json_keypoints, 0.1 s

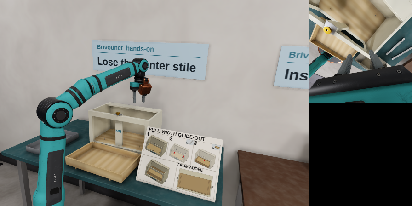R 553 -308 380, -1 0 -100, 63 -77 0, 50. Base. Camera -609 -589 687, 96 15 -26, 16 -99 4
{"arm": {"points": [553.5, -308.3, 500.5, 530.5, -281.2, 380.6, 575.1, -335.7, 380.4]}, "base": [0.0, 0.0, 0.000]}

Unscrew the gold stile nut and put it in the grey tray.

{"arm": {"points": [553.9, -307.2, 500.6, 530.8, -280.0, 380.7, 575.5, -334.6, 380.5]}, "base": [0.0, 54.6, 0.000]}
